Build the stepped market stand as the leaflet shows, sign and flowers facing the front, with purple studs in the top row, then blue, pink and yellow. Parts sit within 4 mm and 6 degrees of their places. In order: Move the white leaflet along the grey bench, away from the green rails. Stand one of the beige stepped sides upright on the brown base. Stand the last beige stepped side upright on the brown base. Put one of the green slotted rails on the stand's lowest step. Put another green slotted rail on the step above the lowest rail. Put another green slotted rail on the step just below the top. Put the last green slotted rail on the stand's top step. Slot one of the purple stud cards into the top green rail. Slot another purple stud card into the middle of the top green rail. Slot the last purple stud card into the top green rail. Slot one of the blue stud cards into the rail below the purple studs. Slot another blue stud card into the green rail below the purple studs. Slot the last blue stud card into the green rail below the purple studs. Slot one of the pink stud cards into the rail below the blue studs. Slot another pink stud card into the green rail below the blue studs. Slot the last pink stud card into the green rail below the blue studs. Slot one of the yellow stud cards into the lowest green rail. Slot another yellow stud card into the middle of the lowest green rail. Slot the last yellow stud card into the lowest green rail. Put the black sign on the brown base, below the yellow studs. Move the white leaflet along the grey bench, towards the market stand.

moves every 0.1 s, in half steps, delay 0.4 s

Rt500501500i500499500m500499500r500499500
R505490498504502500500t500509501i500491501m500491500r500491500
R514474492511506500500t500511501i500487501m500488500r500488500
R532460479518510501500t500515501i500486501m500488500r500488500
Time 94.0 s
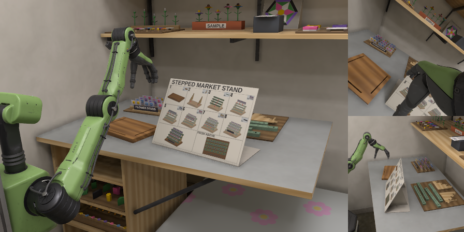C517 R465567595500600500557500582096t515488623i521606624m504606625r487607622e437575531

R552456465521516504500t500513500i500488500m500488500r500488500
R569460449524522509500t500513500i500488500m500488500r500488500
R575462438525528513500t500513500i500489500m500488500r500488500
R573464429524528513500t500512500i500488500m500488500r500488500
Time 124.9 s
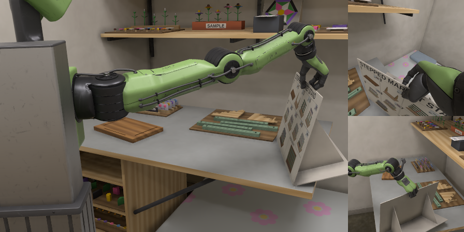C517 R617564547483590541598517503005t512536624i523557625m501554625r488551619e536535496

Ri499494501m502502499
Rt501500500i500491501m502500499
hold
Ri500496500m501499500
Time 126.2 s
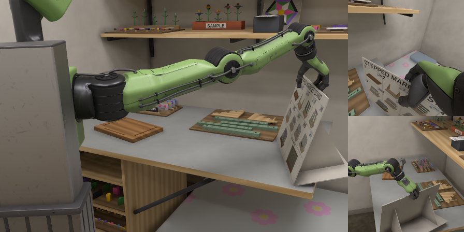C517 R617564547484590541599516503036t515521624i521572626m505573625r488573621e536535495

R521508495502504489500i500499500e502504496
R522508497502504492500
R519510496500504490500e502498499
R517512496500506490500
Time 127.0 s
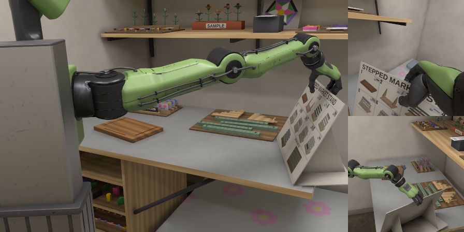C517 R629568545500589545600500498037t515521624i521572625m505573625r488573621e537535493

R516512499499506491500
hold
hold
hold
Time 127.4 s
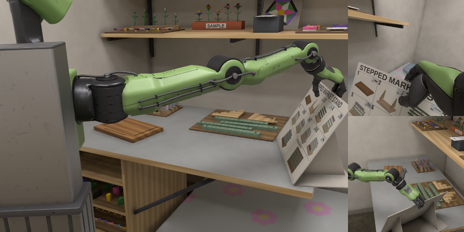C517 R633571544510589544599492493037t515521624i521572625m505573625r488573621e537540494

R500500500
hold
hold
R500500500
hold
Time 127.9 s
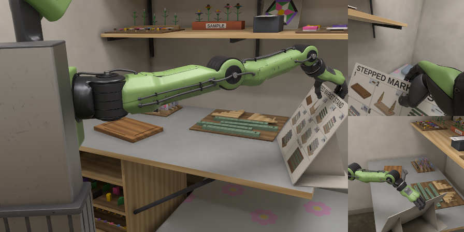C517 R635572544513589544599489492037t515521624i521572625m505573625r488573621e537540494

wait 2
R499492498
R499478498e500482500
R500464500e500466500
R500456500e500458500
R500458500e500458500
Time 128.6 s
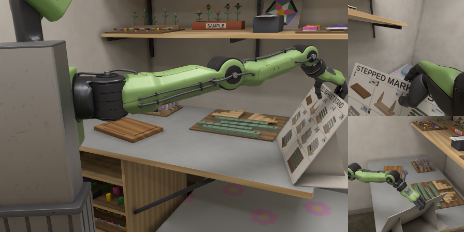C517 R635572544514589544599489492037t515521624i521572625m505573625r488573621e537540494

R500468500e500462500
R500484500e500480500
R500496500
hold
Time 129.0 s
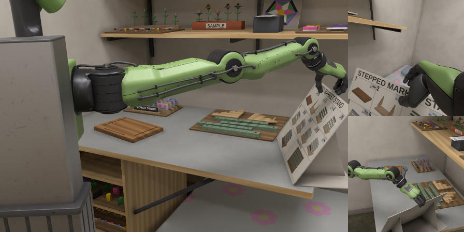C517 R635565544514589544599489492037t515521624i522572625m505573625r488573621e537534494

hold
hold
Ri500501500
Rt512506501i500510501m499503501r500501500
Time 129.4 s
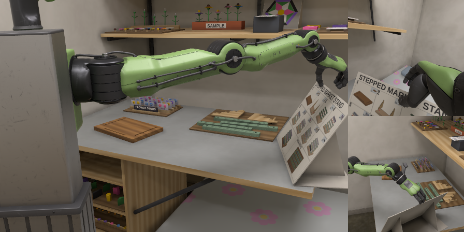C517 R635561544513589544599489492037t515521624i522572625m505573625r488573621e537529494

Rt539524494i501532497m499516503r499511502
Rt551545479i504556483m499550498r498533500
Rt540560462i504554477m500567484r496551491
Rt506563455i504539476m501555480r496554479
Rt489543467i502517486r497535481
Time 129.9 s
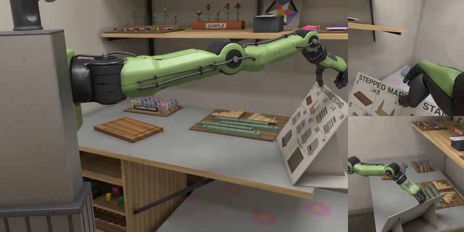C517 R635561544514589544599489492037t517522625i522574625m504574625r488573621e537529494

Rt489520485i501507493
Rt495502499i497495505m500496503r500503498
Rt498487509i491466524m499466516r500485510
Rt490473514i490432529m500416504r504433514
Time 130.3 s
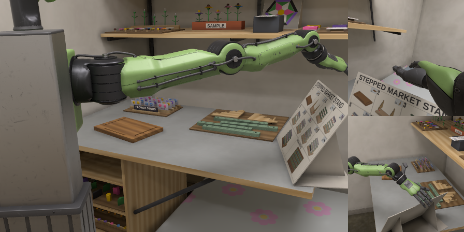C517 R635561544514589544599489492040t572582590i526635605m504639615r484623615e537529494

Rt478460510i494420518m502407470r507406481
Rt467455497i499438503m503435451r507422456
Rt474467495i501467496r504465453
Rt484483494i501490498m501496484
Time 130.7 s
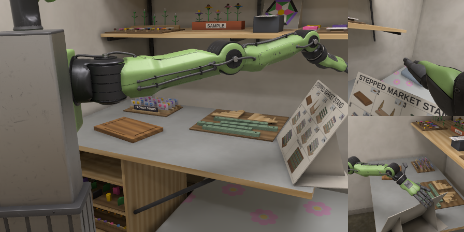C517 R635561544514589544599489492021t559599578i523633608m504637616r483636606e537529494

Rt493493499i500497499m500499495r500499493
R500498500t498498497i500498499r500500495
R501480504498500494500t498498499i500497499
R501460509495500489500t499499499i500499500m500500499
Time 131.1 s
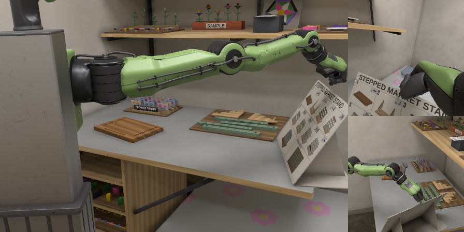C517 R635561544514589544599489492000t529552584i517552626m506544580r490540577e537529494

R499452523490500478500t499500499i500501500
R490452538483498468500i500501500
R471466564478492464500
R448484579477488463500
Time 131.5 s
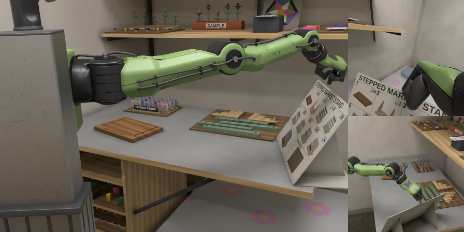C517 R635560544515589543599487492000t522544581i517547624m506543575r490540567e537530494

R429508585478484464500
R420526581480480470500
R416540572483478478500
R415550563486478483500
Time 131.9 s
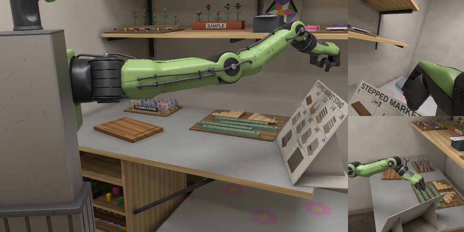C517 R633550552533588533594466497000t521544580i517548624m506544574r490540566e536540497

R413558554488478486500
R412562545488478489500
R411566536488478493500
R410568528489478495500
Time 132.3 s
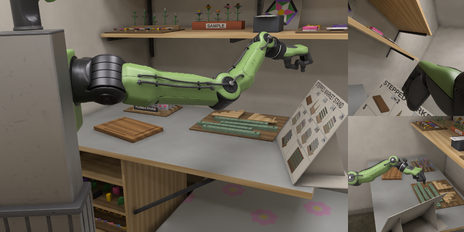C517 R617555569549583526583446516000t521544580i517548624m506544574r490540566e534556495

R410570520489480498500
R411572512489480498500
R411572505490480500500
R410572499489480502500
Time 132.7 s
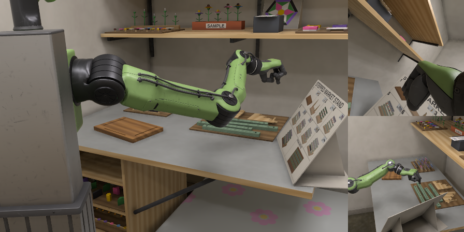C517 R598568578552581526573442534000t521544580i517548624m506544574r490540566e533567489

R409570492491482504500
R412570485491482504500
R425558483492484506500
R443544483493488505500
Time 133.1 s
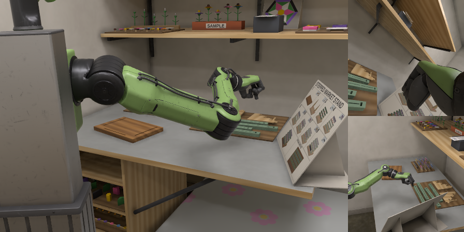C517 R578584580550582528566443550000t521544580i517548624m506544574r490540566e533573481

R460530488495494503500
R474520494497496502500
R487512499
R496506501
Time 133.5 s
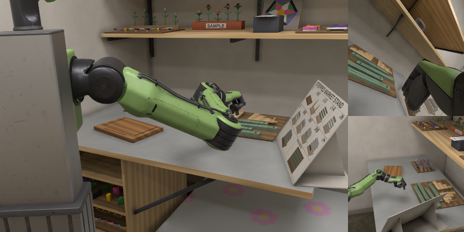C517 R559598577544585528559449562000t521544580i517548624m506544574r490540566e532578474

hold
R498500501500500500500
hold
hold
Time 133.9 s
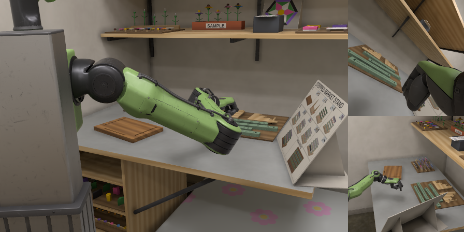C517 R553602575541587528558451566000t521544580i517548624m506544574r490540566e532580471

B498500503
B491500515
B481499533
R498496497 B472499551
R496496498 B465498561
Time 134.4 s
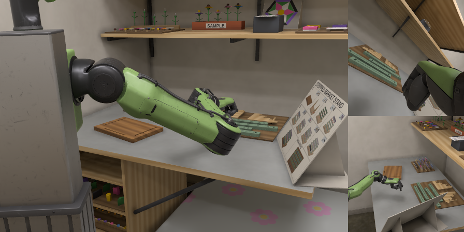C517 R553603575541587528558452566000t521544580i517548624m506544574r490540566e531580472

R498498501500500500500 B463498566
B464498563
R500500500 B469498555
B477499541
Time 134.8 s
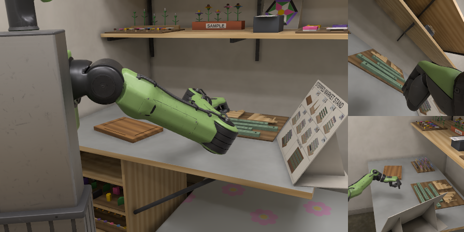C517 R542603579539587531552452570000t521544580i517548624m506544574r490540566e529580474

B488499522
R501502502 B499499511
R503504503 B510499515
B520500531
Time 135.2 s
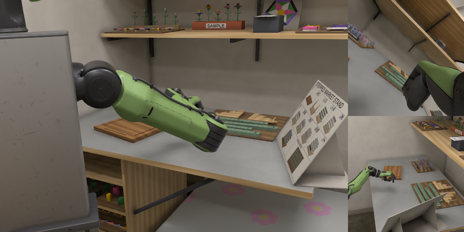C517 R516603584532587538539452579000t521544580i517548624m506544574r490540566e523580479

R495502504 B528500548
B534501559
R495500503 B537502565
B536502565
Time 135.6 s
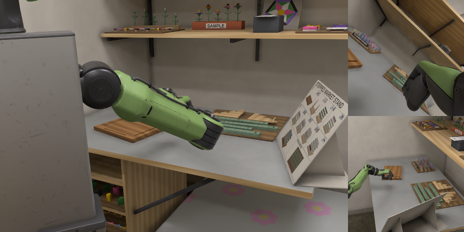C517 R507602588530587540534451581000t521544580i517548624m506544574r490540566e520580483

B533501557
B527501546
B518500532
R504498496 B508500514
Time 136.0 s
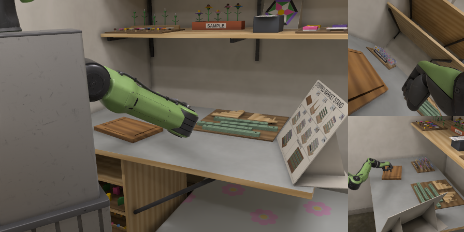C517 R471603613523587544520452585000t521544580i517548624m506544574r490540566e501580512

R508498496 B506500496
B513500481
R500500500 B523499468
R496504504 B533499458
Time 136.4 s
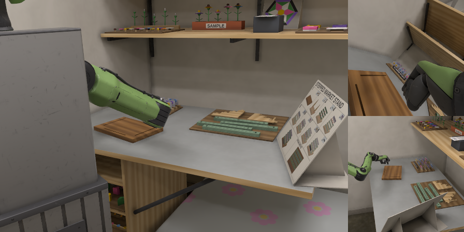C517 R437603629517587546507452587000t521544580i517548624m506544574r490540566e482581533

B541498449
R502502500 B548497440
B554497432
B558496429
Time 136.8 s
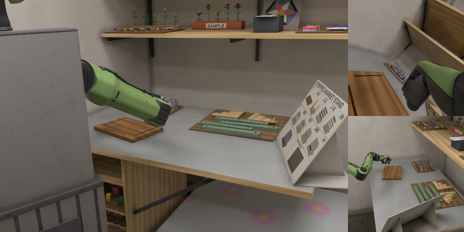C517 R444602631519587546511451587000t521544580i517548624m506544574r490540566e483580534

B559496425
R502500501500502500500 B559496426
B557496428
R500500500500500500500 B553496432
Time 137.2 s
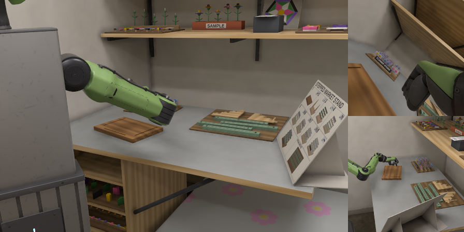C517 R466603639527587542527451583000t521544580i517548624m506544574r490540566e488579536

B548497440
R499498498 B541498450
B533498460
B524499470
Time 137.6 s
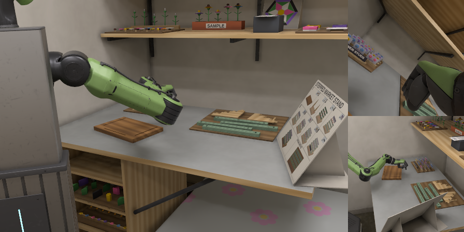C517 R496603643536587535545452575000t521544580i517548624m506544574r490540566e493579537

R499496498 B513499484
R497496499 B507499497
B513499512
B528500529
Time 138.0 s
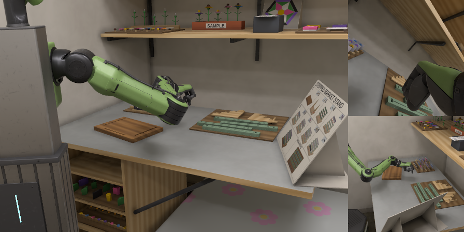C517 R517603641541587528557452567000t521544580i517548624m506544574r490540566e497580537

R497504509 B542501546
R495506515 B549502554
B547502552
R498496496500500500500 B538501542
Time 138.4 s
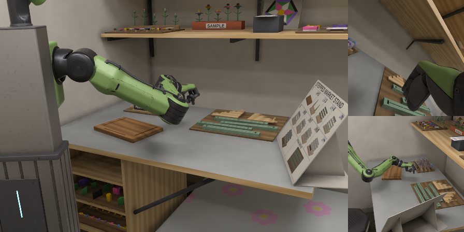C517 R519602644541587528558451565000t521544580i517548624m506544574r490540566e497580541

B523501527
R503496492
R505498491
hold
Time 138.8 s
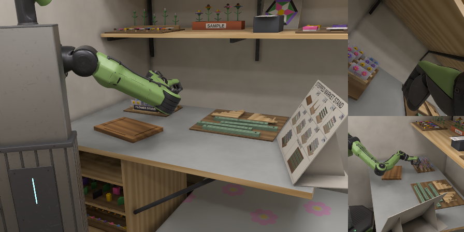C517 R497603683537587533548452573000t521544580i517548624m506544574r490540566e490580576

hold
hold
R499500503
hold
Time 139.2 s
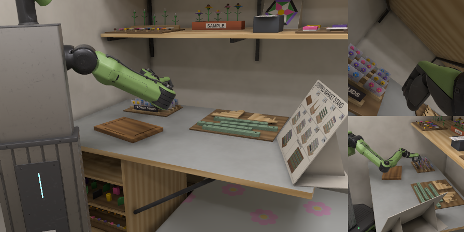C517 R488603693535587535545452575000t521544580i517548624m506544574r490540566e486580587

hold
hold
hold
R500496500
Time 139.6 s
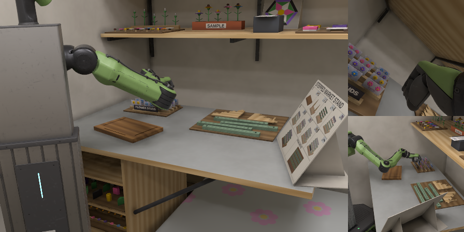C517 R489603693535587535545452575000t521544580i517548624m506544574r490540566e487580587

R500484500e500484500
R500468500e500468500
R499460498e502460499
R499466498e502466499
R500482500
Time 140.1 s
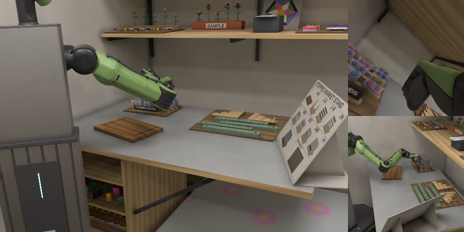C517 R489603692535587535545452575000t521544580i517548624m506544574r490540566e487580587

hold
hold
R500498500
hold
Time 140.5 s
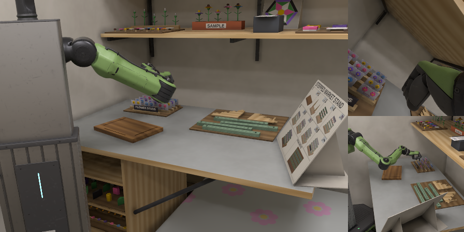C517 R489595692535587535545452575000t521544580i517548624m506544574r490540566e487572587

hold
R489508500500492500500
R478520501501482497500
R464532498501472497500
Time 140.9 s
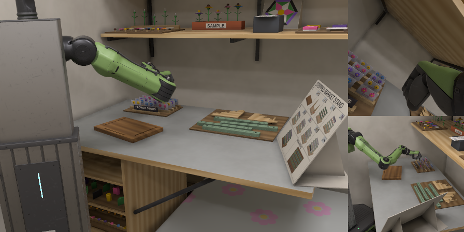C517 R489595692535587535545452575000t521544580i517548624m506544574r490540566e487572587

R450540496502464499500
R436546489503456501500
R426550480501450502500
R420546467502448504500
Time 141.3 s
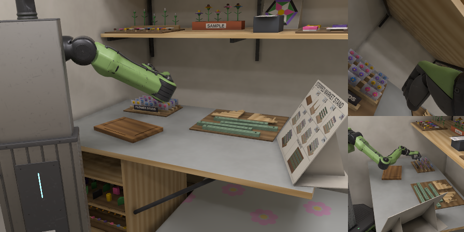C517 R487597693534587537540451578000t521544580i517548624m506544574r490540566e487572585

R417542455501446506500
R417538445498448510500
R417538436497450512500
R431538441497458514500
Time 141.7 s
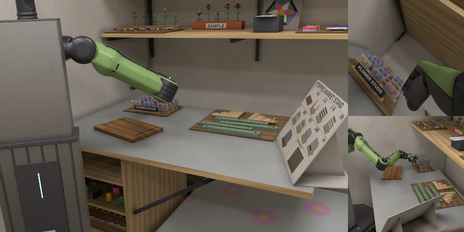C517 R473606691521586547513450586000t521544580i517548624m506544574r490540566e489572579

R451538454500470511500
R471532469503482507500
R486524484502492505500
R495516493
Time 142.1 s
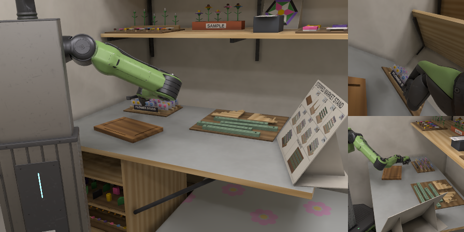C517 R454615680496587549482451585000t521544580i517548624m506544574r490540566e493567572

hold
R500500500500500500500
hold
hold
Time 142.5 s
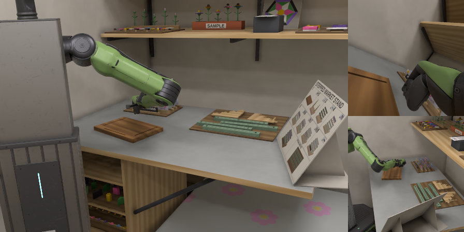C517 R446622673484585549473448581000t521544580i517548624m506544574r490540566e491571567

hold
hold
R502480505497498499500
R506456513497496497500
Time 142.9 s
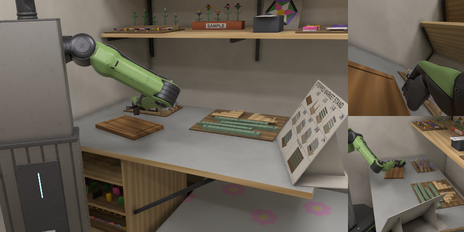C517 R446623672483585549473448581000t521544580i517548624m506544574r490540566e491572566

R509438526497494499500
R511426539501490502500
R513414549505486502500
R512406553507486501500
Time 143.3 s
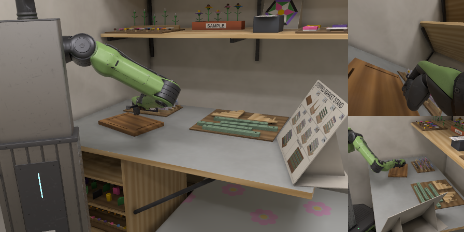C517 R446621673483586549473448581000t521544580i517548624m506544574r490540566e492570567

R509400551505486502500
R504398544503484501500
R497406534500486500500
R492416527497490499500
